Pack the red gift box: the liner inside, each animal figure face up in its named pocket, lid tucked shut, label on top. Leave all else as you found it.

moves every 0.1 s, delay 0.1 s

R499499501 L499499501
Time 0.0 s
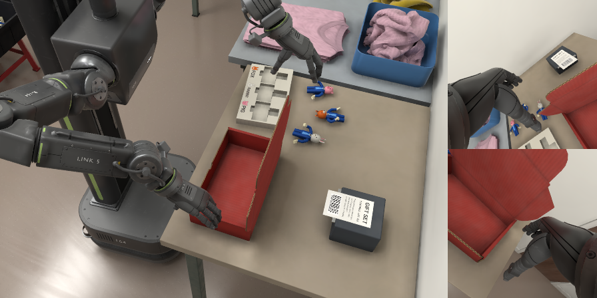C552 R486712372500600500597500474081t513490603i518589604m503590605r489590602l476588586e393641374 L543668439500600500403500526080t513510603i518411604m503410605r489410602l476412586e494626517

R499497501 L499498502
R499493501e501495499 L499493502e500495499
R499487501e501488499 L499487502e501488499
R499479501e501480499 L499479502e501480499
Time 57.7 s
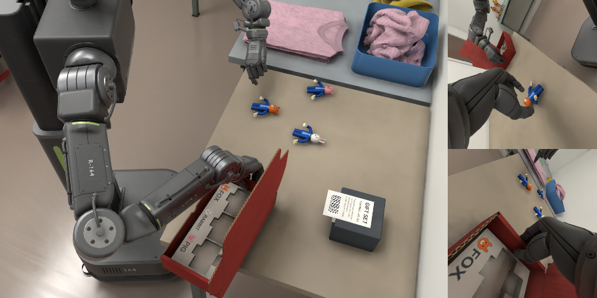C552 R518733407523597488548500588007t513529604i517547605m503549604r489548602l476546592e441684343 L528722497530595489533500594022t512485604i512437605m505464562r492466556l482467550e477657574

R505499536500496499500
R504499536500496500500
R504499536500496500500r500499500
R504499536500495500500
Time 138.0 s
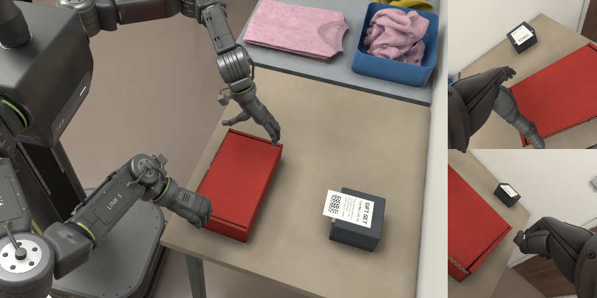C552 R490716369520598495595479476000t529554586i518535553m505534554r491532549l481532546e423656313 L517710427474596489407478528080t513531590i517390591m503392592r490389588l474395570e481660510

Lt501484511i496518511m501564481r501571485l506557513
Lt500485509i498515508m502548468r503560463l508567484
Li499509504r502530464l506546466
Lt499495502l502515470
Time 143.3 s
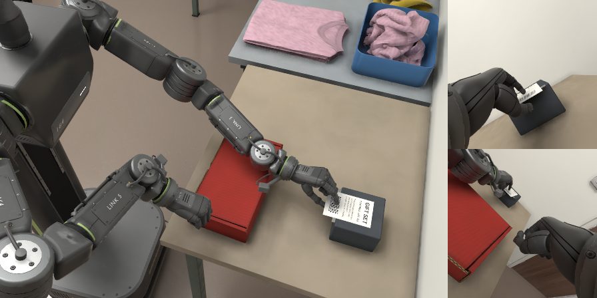C552 R490716369520598495595479476000t529554586i518535553m505534554r491532549l481532546e423656313 L567725386559569457433571522013t513479604i513443605m505463562r492466555l482467550e474692461

hold
hold
hold
L497497502t500496500i500504500
L496496503
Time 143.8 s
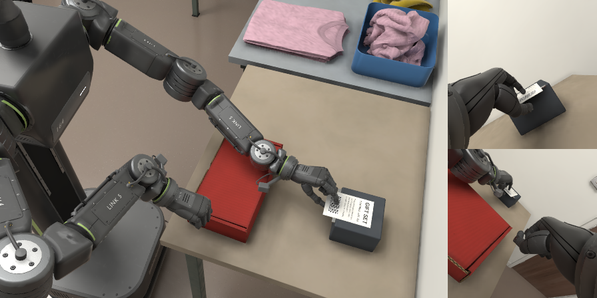C552 R490716369520598495595479476000t529554586i518535553m505534554r491532549l481532546e423656313 L567725386559569457433571522013t513479604i513443605m505463562r492466555l482467550e474692461

L496496503t500496500i500505500
Lt499496500i500505500
Li500505500
Lt500497500i501505500
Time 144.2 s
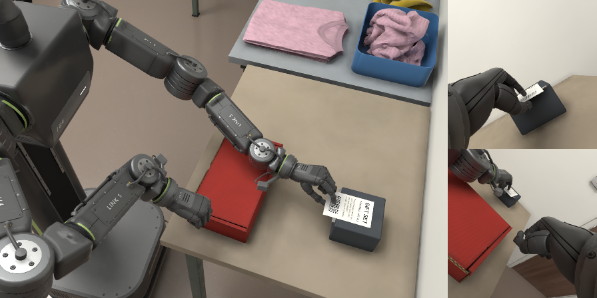C552 R490716369520598495595479476000t529554586i518535553m505534554r491532549l481532546e423656313 L566725387559569457433571522005t513473604i513449605m505463562r492466555l482467550e475692463

Lt500496500i500505500
Lt500496500i500505500
Lt500496500i501505499
Lt500495500i500501500
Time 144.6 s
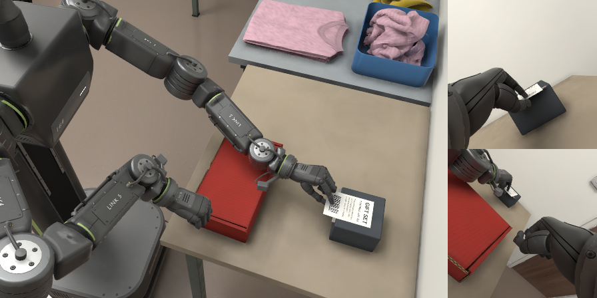C552 R490716369520598495595479476000t529554586i518535553m505534554r491532549l481532546e423656313 L566725387559569457433571522000t512470605i513454606m505463562r492466555l482467550e475692463

Lt500498499i500503499
L498498502t501492497i501509497m500500499r500500499l501500499
L496494502t502486495i503516494m500500497r500500497l501500498
L492488504500501500500t502483493i504520491
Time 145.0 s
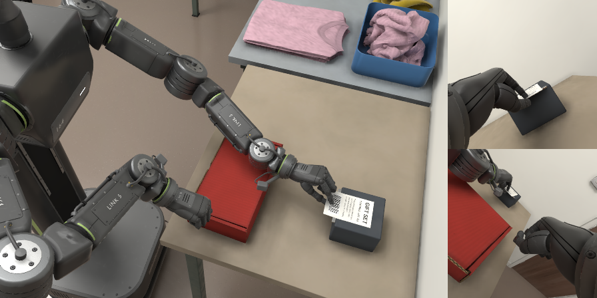C552 R490716369520598495595479476000t529554586i518535553m505534554r491532549l481532546e423656313 L566724387559568457433571522000t513469604i514455606m505463562r492466555l482467550e475692463

L489483505m500500497l500500498
L486480505i502521490m500500497r500500498l500500498
L486478506501501501500i503518492r500500498
L486477506t501489496i502515494m500500497r500500498l501500498e509488522
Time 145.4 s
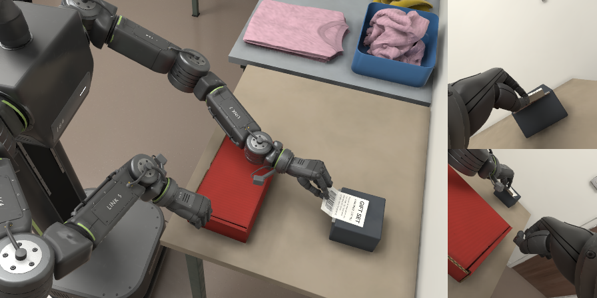C552 R490716369520598495595479476000t529554586i518535553m505534554r491532549l481532546e423656313 L563719388559568457433571522000t513465603i515458605m505463557r492466552l482467547e477692470

L485472506t501491497i501512495r500500498e510485523
L485467506t502492497i501511495m500500498r500500498l500500498e509483523
L487461505t503489496i499510495m500500498r500500498e510480518
L490457504t503488496i497507496r500499498l500499498e509479514
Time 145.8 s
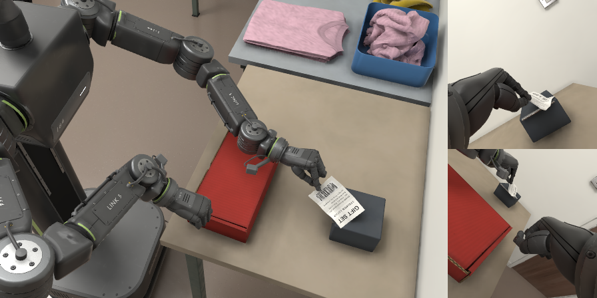C552 R490716369520598495595479476000t529554586i518535553m505534554r491532549l481532546e423656313 L558710389558569457433570523000t510463602i519466602m505463555r492467549l482467545e479687478

L487460505498500499500i499503498m500499498e507483515
R500500501500498500500 L481466508496500498500t504497500i499497501
R501502503500489500500 L465481515494500496500t504499501i499496502m500500501r499498500l500499500
R503505506500479501500 L450495522492499494500m500501502r499499501l500500501e487523536
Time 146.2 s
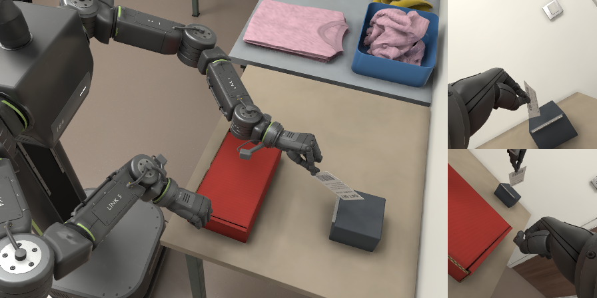C552 R490716369520598495595479477000t529554586i518535553m505534554r491532549l481532546e423656313 L554697391559567455434572521000t508460602i516468601m505462553r492466548l482466543e482682484

R505507508499472501500 L439505526490499493500i499496502m500501503r500500502l500500502e481531540
R505508508499469502500 L434509527489499492500t505501501i499494502m500501504r500501503l500501503e476533539
R506509508500468502500 L433511528489499493500m500500504r500501504l500501503e474532536
R506509508500467502500 L434512528489499493500m500500504l500501503e471531533
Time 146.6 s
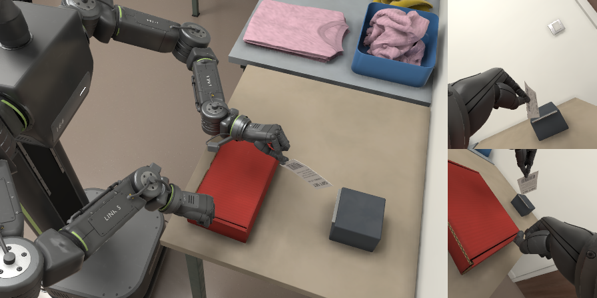C552 R492719371519598500598481507000t529554586i518535553m505534554r491532549l481532546e420655311 L534698399564558450439578513000t507460602i516466602m505464557r492466551l482466546e477690497

R506509509500467502500 L434512527489499493500m500500503r500500503e470530530
R506509509500467502500 L436512526489499493500e470527527
R506509509500467502500 L443510523490499494500l501500501e473522522
R506507508500469501500e526463521 L455508519492499495500m500500501
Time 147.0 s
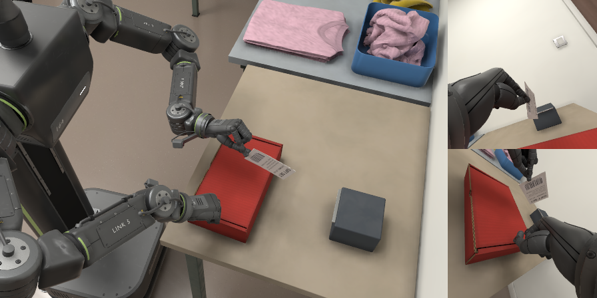C552 R493723374514599506589484544000t529554586i518535553m505534554r491532549l481532546e420651311 L513702408569547445445584502000t507461602i516466602m505464560r492466554l482467548e467700507

R506503505500478500500e522470519 L472505512
R504500502e513482512 L486503506497500498500
Re506491506
hold
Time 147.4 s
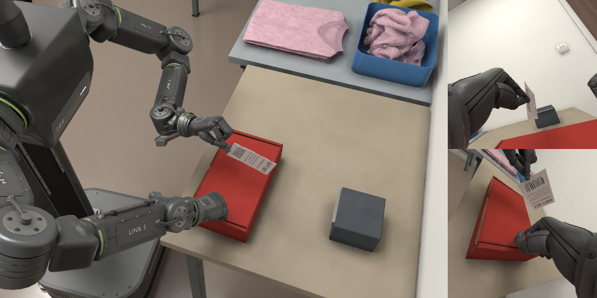C552 R495724376512599510576485563000t529554586i518535553m505534554r491532549l481532546e427642317 L504703411571541442448586497000t507461602i516466602m505464561r492466554l482467549e462704512

hold
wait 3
L499500500
L500501499
hold
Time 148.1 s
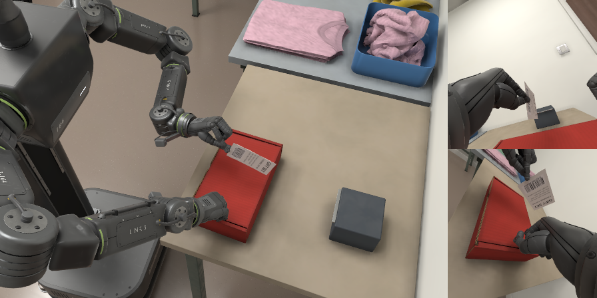C552 R495724376512599510576485564000t529554586i518535553m505534554r491532549l481532546e427641317 L504703411571540442449586497000t507461602i516466602m505464561r492466554l482467549e461704512

hold
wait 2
Rt501502499i500501503m500500501
Rt509507498i500503524m500498512r500499504l500500501 L499499501
Rt517516492i502532545m499517543r500502529l500498513
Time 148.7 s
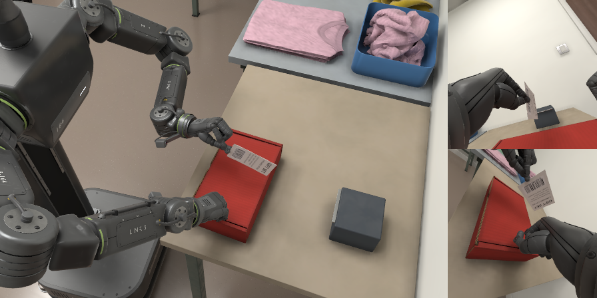C552 R495724376512599510576485564000t530554586i518535554m505534554r491532549l481532546e427641317 L504704411571540442449586497000t507461602i516466602m505464561r492466554l482467549e461704511

Rt517523484i506576530m499563548r497536551l494515537
Rt506526479i504576506m499591520r494585531l485554535
Rt502518482i502548486m500572492r495582505l484571510
Rt499509490m500533484r498548484l489552491
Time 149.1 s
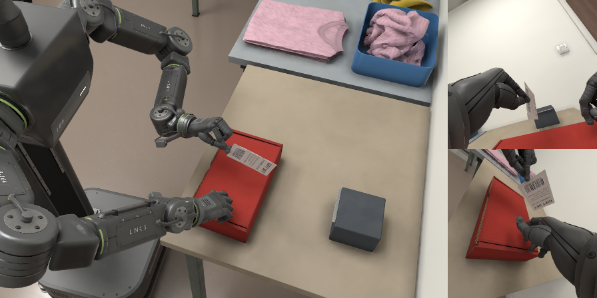C552 R495724376512599510576485564006t550577572i522601596m503590607r488568603l476548584e427641317 L504704411571541442449586497000t507461602i516466602m505464561r492466554l482467549e461704512

Rt497504497i500507493m500509493r499514490l499520489
Rt498502499i500505495m500507493r499508492l501507494 Lt505501501i500495502
R493500501501503500500t499501500m500506494l501504496 L500496501499501504500
R482500499501508500500t500500501i500502498l500503497 L502488501498504512500t506501501i499495502
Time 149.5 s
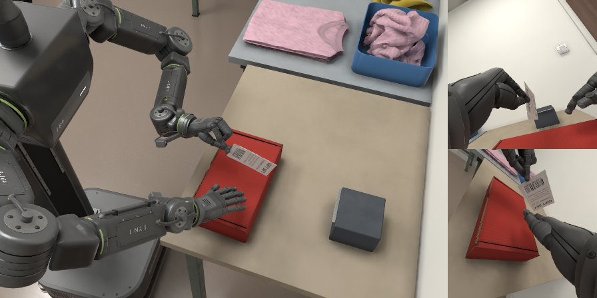C552 R495724376512599510576485564022t547587562i522618583m504625590r485618586l466600575e427641317 L504704411571541442449586497000t507461602i516466602m505464561r492466554l482467549e461704512

R471500496500514500500l500500499 L504481502496506519500i499495502
R462500492500518500500t499500500l500499500 L504477502496507524500t506502502i499494502
R461499492500520499500t500500499l500501499 L504477502495507525500t506503502i499494502m500500501r500500501l500500501e513475511
R463499493500519499500 L504480503495508525500i499494502e513472511
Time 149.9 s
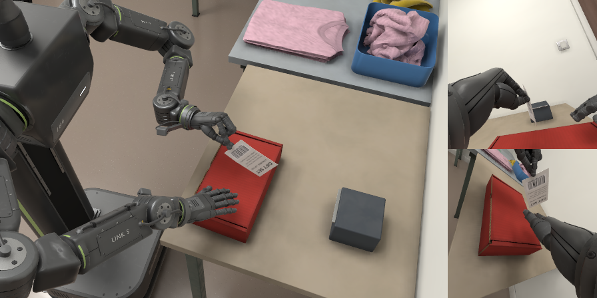C552 R488725375512599509583485553025t546587563i522620581m504629585r485621582l467602573e417652310 L505699411560550437434575497000t507460603i516465603m505464561r492466554l482467549e463700514

R472499496500515499500 L504485503495508525500
Rl500500499 L505490503495508525500
R493499500l500501499 L505494503495508526500i499494502
L506496503495507526500
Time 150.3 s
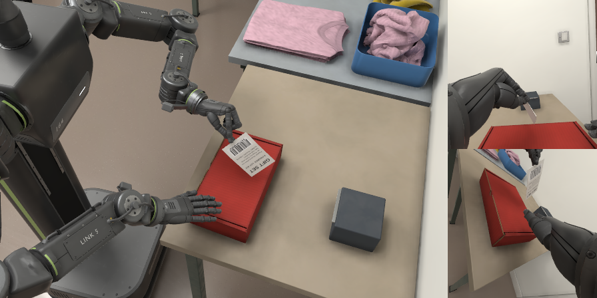C552 R478724373515599506591484537025t547587562i522620581m504629585r485621582l466603572e406659306 L506694411537560430415553500000t507462603i515464603m505464562r492466555l482467550e467692517

Rl500501499 L505497503495507526500
Rl500501499 L505498503495507526500t505501501e506476509
L505499502495508526500t506488496i502511495m500500498r500500498l500500498
L505502503495508526500t505487495i502512494m500500497
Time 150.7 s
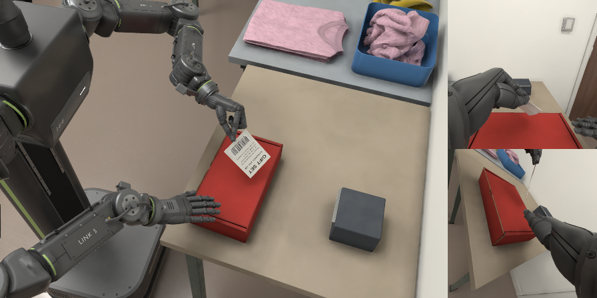C552 R477724373515599506592484537025t547587562i522620581m504629585r485621582l466604571e406659305 L508694412513564424404526506000t509463604i515462604m505464562r492466555l482467550e469685521

L505505503495508526500t505486494i502513493r500500498l501500498
L506507503495508526500t506485494i503514493m500500497r500500498l501499498
L506508503495507526500t506484494i503515492r500500498
L506508502494507526500t505503502i499495502m500500497r500500498l500500498
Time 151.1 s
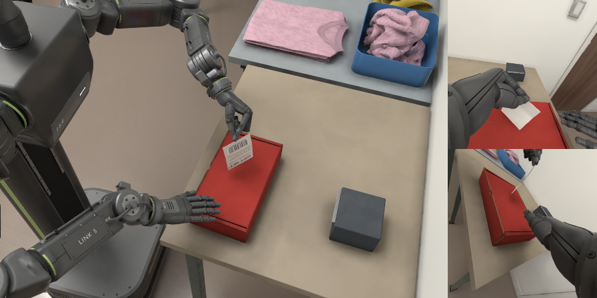C552 R477724373515599506592484537025t547587562i522620581m504629585r485621582l466605570e406659305 L509695413487559420401497514000t508461603i516464603m505463559r492466553l483467547e470678523

L505509502494507525500t506497499i501502499r500500498l500500498
L505510501494507525500t506498500i500501500m500500498r500499498
L504508501496506521500m500500499r500499500l500499500
L502504501497504514500m500500501l500500501
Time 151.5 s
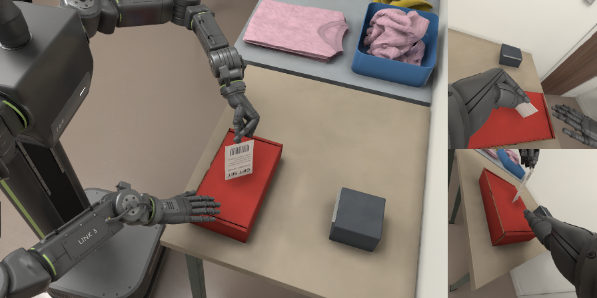C552 R477724373515599506592484537025t547587562i522620581m504629585r485621582l466605570e406659305 L511698413465547419407470523000t507458602i516467602m505463557r492466550l482466545e471676522

Lt506506503i499491504m500501502r500500502l500500502
Lm500501503r500501503l500501503
Li499492503m500501503r500501503
Lt505503501i499493502m500500503r500501503l500501502
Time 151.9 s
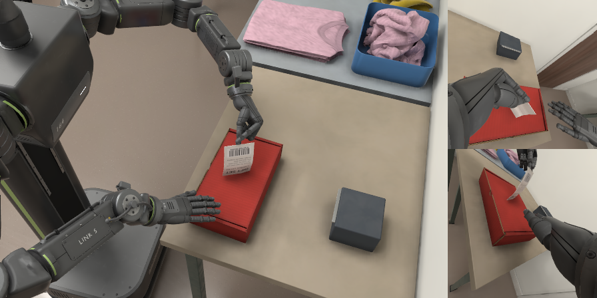C552 R477724373515599506592484537025t547587562i522620581m504629585r485621582l466605570e406659305 L511699413457539419413459527000t506461603i516464603m505463558r492465552l482466547e472677521

Ll500500502
Li500494502m500500502
hold
Lm500500501
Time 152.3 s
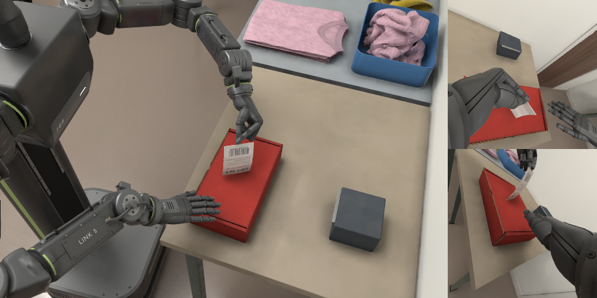C552 R477724373515599506592484537025t547587562i522620581m504629585r485621582l466605570e406659305 L511699413457540419413459527000t507461603i516464603m505464561r492466555l482467550e472677521

hold
hold
Lt504503501i500494502
hold
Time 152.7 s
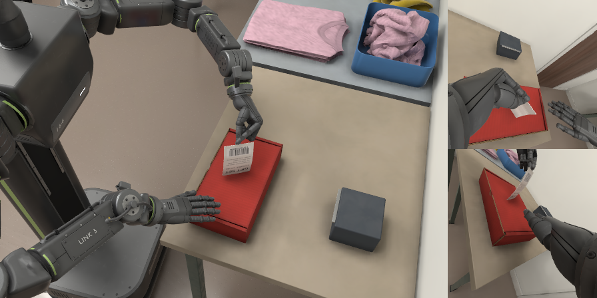C552 R477724373515599506592484537025t547587562i522620581m504629585r485621582l466605570e406659305 L511699413457540419413459527000t507461603i516463603m505464562r492466555l482467550e472677521

hold
Li500494502
hold
hold
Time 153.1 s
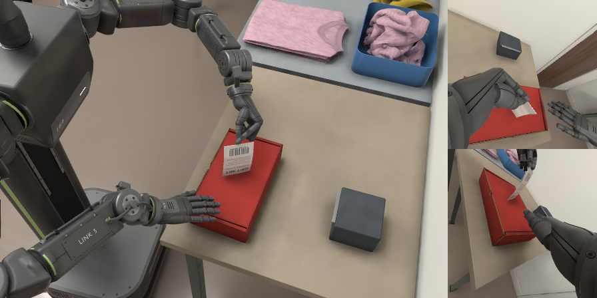C552 R477724373515599506592484537025t547587562i522620581m504629585r485621582l466605570e406659305 L511699413457540419413459527000t507461603i516463603m505464562r492466555l482467550e472677521

Lt503503501
hold
Li501494502
Lt503502501i501495502
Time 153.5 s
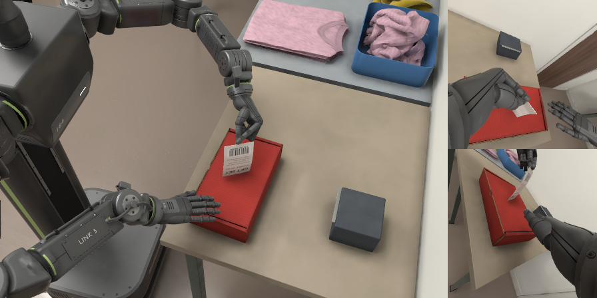C552 R477724373515599506592484537025t547587562i522620581m504629585r485621582l466605570e406659305 L511699413457540419413459527000t507461602i516463603m505464562r492466555l482467550e472677521

hold
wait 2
Lm500500499
hold
Ll501500499
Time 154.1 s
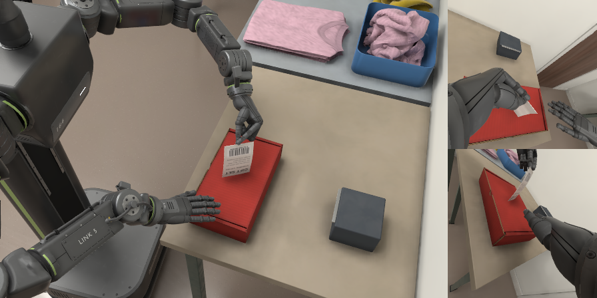C552 R477724373515599506592484537025t547587562i522620581m504629585r485621582l466605570e406659305 L511699413457540419413459527000t508461602i517462604m505464562r492466555l482467550e472677521

Lr500500499
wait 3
Li501497501
hold
Lt502500500i501498501m500500499
Lt502499499i501499500m500500498r500499498l500500499
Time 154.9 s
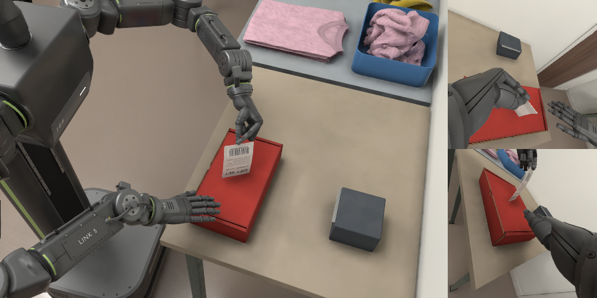C552 R477724373515599506592484537025t547587562i522620581m504629585r485621582l466605570e406659305 L511699413457540419413459527000t508461602i517462604m505464561r492466554l483467549e472677521

Lt502499500m500500498l500500498
Lm500500498
Li500499501m500500498r500500498
Ll500500499
